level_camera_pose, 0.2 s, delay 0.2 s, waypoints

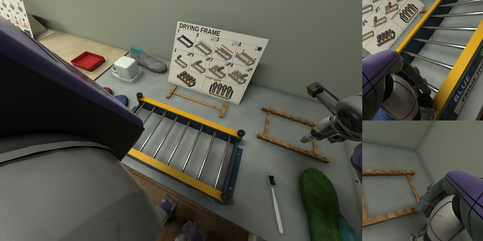R 381 346 165, -1 100 1, 95 0 33, 33, tips 15 23 124, 24 71 126, 6 71 125, -10 40 66. L -294 431 218, 0 100 0, -82 0 -57, 19, tips 15 -28 124, 24 -62 125, 7 -63 126, -10 -43 56. Base. Head 40 57. Camera 540, 0 84 54, 100 0 0
R595586291499600501595500533033t500500500i500500500m500500500r500500500 L426608305500600500418500443019t500500500i500500500m500500500r500500500 B500500500 E500500

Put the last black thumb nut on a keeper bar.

R595587291499600501595500533033t499499500i499500500 L426613304500600500418500442004t501485496i499506498m499509496 E498500
